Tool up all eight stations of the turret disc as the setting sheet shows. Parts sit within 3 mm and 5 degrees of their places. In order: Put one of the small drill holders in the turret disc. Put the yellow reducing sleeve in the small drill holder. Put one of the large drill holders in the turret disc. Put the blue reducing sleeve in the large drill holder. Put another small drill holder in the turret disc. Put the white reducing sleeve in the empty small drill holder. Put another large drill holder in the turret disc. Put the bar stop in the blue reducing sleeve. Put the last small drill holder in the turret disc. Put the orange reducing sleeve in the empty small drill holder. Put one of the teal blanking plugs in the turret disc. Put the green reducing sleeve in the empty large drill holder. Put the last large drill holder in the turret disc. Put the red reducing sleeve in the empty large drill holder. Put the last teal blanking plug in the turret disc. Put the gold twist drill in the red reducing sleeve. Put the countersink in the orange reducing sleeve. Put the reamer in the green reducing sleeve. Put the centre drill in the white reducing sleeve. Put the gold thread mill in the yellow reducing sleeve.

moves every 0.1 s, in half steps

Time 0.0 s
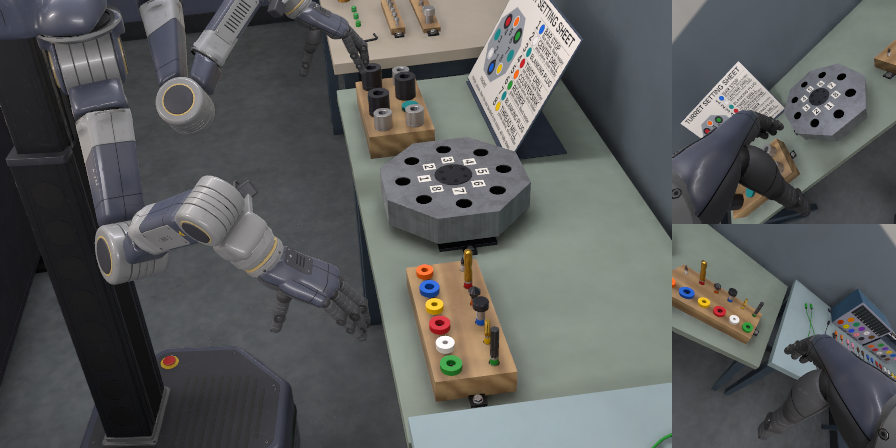C535 R477698477500600500600500497096t515488623i521606624m504606625r487607622l472604602e405690518 L483686652500600500400500504096t515512623i521394624m504394625r487393622l472396602e415680613

R497498503 L497500503
B505499504
B516496514
B529492525
B537490532
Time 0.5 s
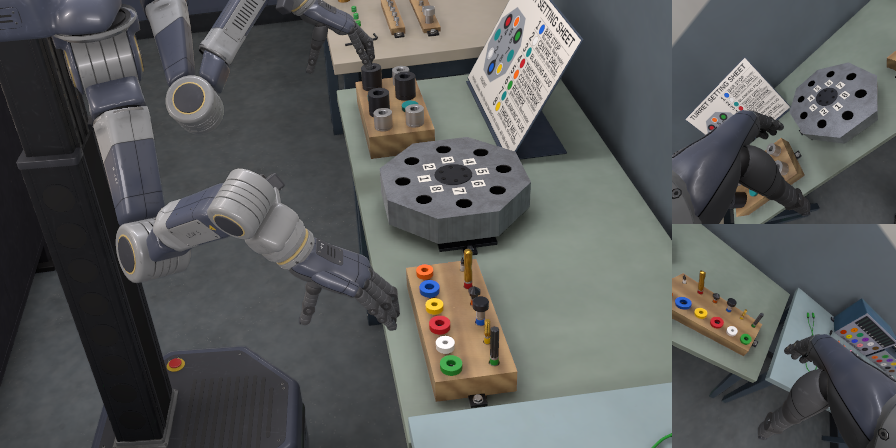C535 R492697481501600500600499502096t515488623i521606624m504606625r487607622l472604602e416690517 L488685656500600500400500498096t515512623i521394624m504394625r487393622l472396602e421680613

B539490532
B533492527
B519495517
hold
hold
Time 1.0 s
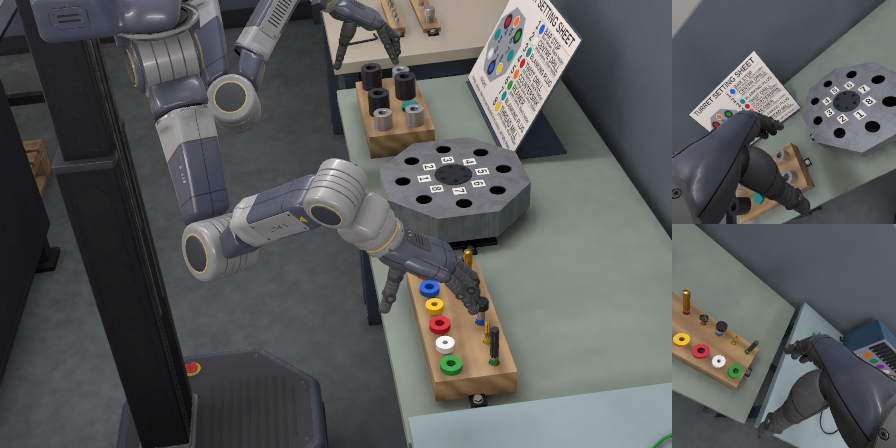C535 R514698486499600500600501509096t515488623i521606624m504606625r487607622l472604602e437690517 L499686660500600500400500491096t515512623i521394624m504394625r487393622l472396602e435680613

hold
hold
hold
hold
hold
